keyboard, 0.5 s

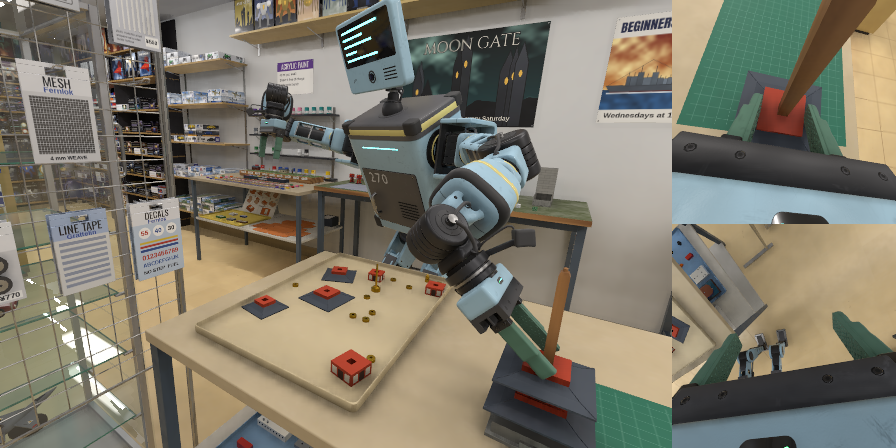R -238 72 1241, -14 98 -11, -58 1 81, 110. L 281 271 390, 62 64 -45, -59 0 -81, 51. Base. Camera 386, 1 25 97, 100 -3 0

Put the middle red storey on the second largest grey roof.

L> f1 z11
